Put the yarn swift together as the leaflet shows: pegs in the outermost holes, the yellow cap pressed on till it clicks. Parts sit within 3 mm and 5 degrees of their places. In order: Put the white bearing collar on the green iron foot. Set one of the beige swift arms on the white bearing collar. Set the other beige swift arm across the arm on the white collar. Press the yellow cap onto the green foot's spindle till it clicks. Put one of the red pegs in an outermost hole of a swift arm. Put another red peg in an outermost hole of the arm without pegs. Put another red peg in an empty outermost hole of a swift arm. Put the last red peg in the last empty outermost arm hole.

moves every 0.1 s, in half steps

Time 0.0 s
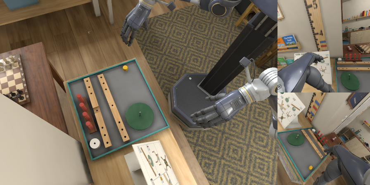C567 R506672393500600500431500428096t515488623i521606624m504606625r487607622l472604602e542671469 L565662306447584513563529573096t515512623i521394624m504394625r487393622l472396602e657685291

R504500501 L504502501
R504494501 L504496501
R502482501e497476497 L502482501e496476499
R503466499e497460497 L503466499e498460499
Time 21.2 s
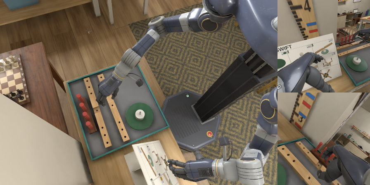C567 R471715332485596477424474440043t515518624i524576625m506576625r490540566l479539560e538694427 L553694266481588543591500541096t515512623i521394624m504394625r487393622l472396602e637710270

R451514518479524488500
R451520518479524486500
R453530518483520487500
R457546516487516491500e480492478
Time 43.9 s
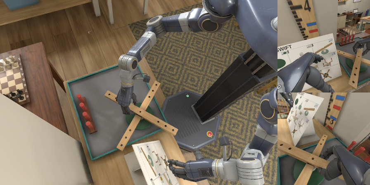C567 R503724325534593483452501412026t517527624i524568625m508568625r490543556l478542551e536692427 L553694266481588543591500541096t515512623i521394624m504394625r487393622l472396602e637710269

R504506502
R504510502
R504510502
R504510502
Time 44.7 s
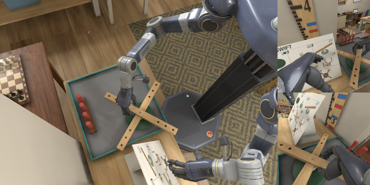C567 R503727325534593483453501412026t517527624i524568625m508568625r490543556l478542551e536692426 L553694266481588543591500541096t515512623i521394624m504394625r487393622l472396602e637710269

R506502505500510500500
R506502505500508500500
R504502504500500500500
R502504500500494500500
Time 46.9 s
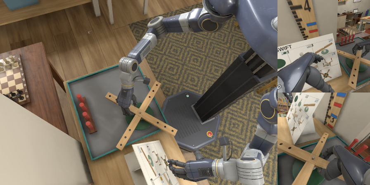C567 R503729325533593483452501412027t517526624i524568626m507568625r490543556l478542551e537693427 L553694266481588543591500541096t515512623i521394624m504394625r487393622l472396602e637710270

Rt500499500i500502500m500501500
Rt500498500i500503500m501503500
Rt500498500i500504500m501504500
Rt500492500i500507500m500508500r500499502l500499501
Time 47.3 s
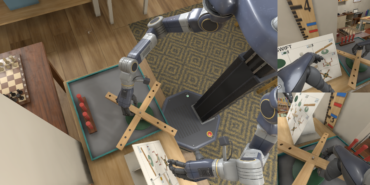C567 R503729325533593483452501412033t517523624i524572626m508571625r490543556l478542551e537693427 L553694266481588543591500541096t515512623i521394624m504394625r487393622l472396602e637710270

Rt499493500i500505500m499506500r500496504l501498505
Rt499495500m498503500r500499505l500499504
R504498504t499499500i499500500r500499503l501498504
R502488504t499501500r500500506l500499504
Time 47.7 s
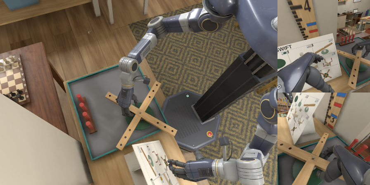C567 R503729325533593483452501412044t516517624i524576626m506576625r490541560l478539555e537693427 L553694266481588543591500541096t515512623i521394624m504394625r487393622l472396602e637710270

R499476506l501499504
R495458516r500499505
R493448531502504504500i500499500l501500502
R494462551511510511500t500506499i500496499m500497499r500500501
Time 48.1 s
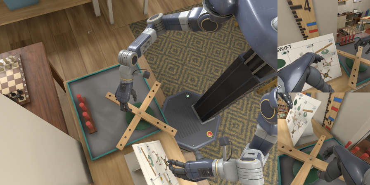C567 R501719330531594484450501414042t515518624i524575626m506576625r490540566l479539559e536690429 L553694266481588543591500541096t515512623i521394624m504394625r487393622l472396602e637710270

R496484569517516517500t500502500i500498500m500498500l500500501e497476530
R496498573522518518500t500507499i500496499m500497499r500500499l500500499
R496502569522518520500t500499500i500501500m500499500r499500500l500501500
R495502565522518520500r499500500l500501500
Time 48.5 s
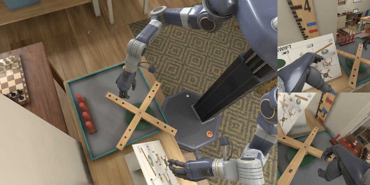C567 R499718346515599495438506422035t515523624i524572625m506573624r490540566l479539559e540687439 L553694266481588543591500541096t515512623i521394624m504394625r487393622l472396602e637710269

R495502565522518520500m500500501r500500501l500500501
R497502564524520520500
R497502564524520520500e497482512
R495502565522518520500e497482512
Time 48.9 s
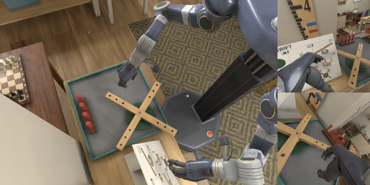C567 R497718360499599511425507434038t515521624i524573625m506573625r490540567l478539560e544685445 L553694266481588543591500541096t515512623i521394624m504394625r487393622l472396602e637710269

R495504565522518520500e499488508
R495508565522518520500e500494504
R495510565524518520500e498494504
R497512562524520520500e498496502
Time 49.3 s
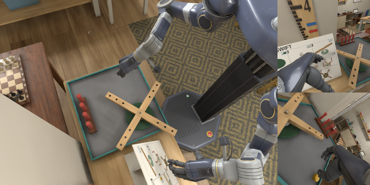C567 R494719375487595528416504446038t515521624i524573625m506573625r490540567l478539560e549684450 L553694266481588543591500541096t515512623i521394624m504394625r487393622l472396602e637710269

R495518563522520520500e502500502
R495532563517514517500e513502507
R495542559513510511500e517504509
R495540541506506505500
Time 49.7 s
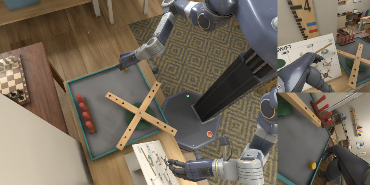C567 R492725387480590540411501455038t515521624i524573625m506573625r490540567l478539560e555684454 L553694266481588543591500541096t515512623i521394624m504394625r487393622l472396602e637710270

R500532520
R503518508
hold
hold
hold
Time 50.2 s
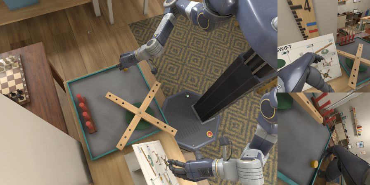C567 R492729390480589541410500456038t515521624i524573625m506573625r490540567l478539560e558684455 L553694266481588543591500541096t515512623i521394624m504394625r487393622l472396602e637710270

R502514502
R500528504
R499536506500500502500
R500538506t500503500i500497500m500496500
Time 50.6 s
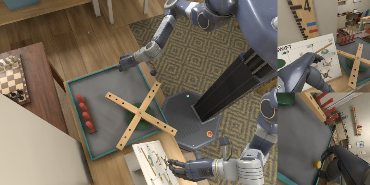C567 R491735390480589541410500456038t515521624i524573625m506573625r490540567l478539560e560686455 L553694266481588543591500541096t515512623i521394624m504394625r487393622l472396602e637710270

R502534506t500504500i500496500m500495500
R502526506m500495500
R502516504t500503500i500496500m500495500
Rt500503500i500496500m500495500
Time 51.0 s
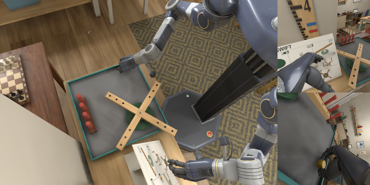C567 R491740391480589541410500456028t515525624i524568625m506567625r490540567l478539560e561687454 L553694266481588543591500541096t515512623i521394624m504394625r487393622l472396602e637710270

Ri500496500m500495500
Rt500503500i500496500m500495500
Rt500498500i500496500m500500499
Ri500496500
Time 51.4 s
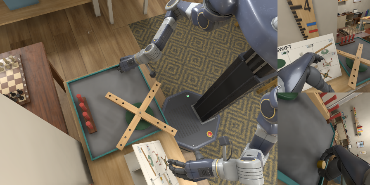C567 R491739391480589541410500456024t515525624i524564625m506564626r490540567l478539560e561687454 L553694266481588543591500541096t515512623i521394624m504394625r487393622l472396602e637710270

Ri500496500m500501499
Ri500496500
Rt500505500i500499500m500499500r500500499
Rt501515497i499495498m500494498r500500497l501500498
